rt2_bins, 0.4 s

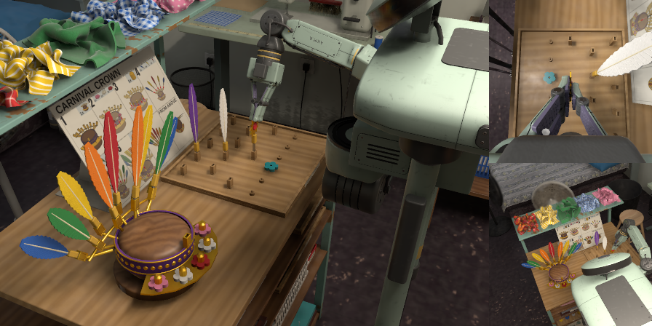R 583 -320 145, 1 47 -88, 100 -1 0, 2. Base. Camera 54 896 874, 35 -76 -56, -91 -42 1

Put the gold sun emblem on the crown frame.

0 124 157 161 128 128 128 255 128 128 128
